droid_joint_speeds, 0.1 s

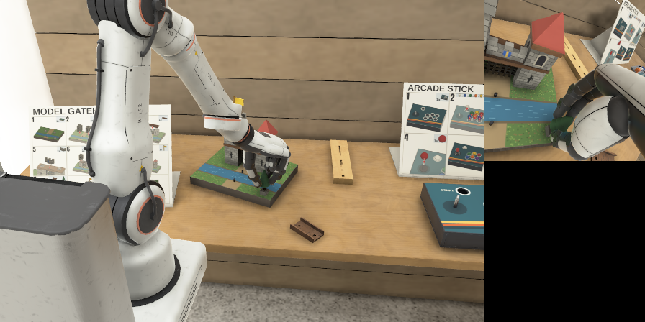R joints 17 8 138 -98 20 112, 515 -186 83, 4 -1 -100, 70 -71 4, 18, tips 22 45 177, 34 84 178, 9 85 178, -15 61 80, -32 60 72. Torso joints 536. Base. Camera -521 -351 794, 83 18 -53, 21 -98 -1

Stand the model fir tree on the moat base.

[0.00, 0.00, 0.00, 0.00, 0.00, 0.00, 0.85, 0.000, 0.000, 0.000, 0.002, 0.011, -0.002, -0.002, 0.010, -0.003, 0.000, 0.000, 0.000, 0.000, 0.000, 0.000, 0.000, 0.000, 0.000, 0.00]
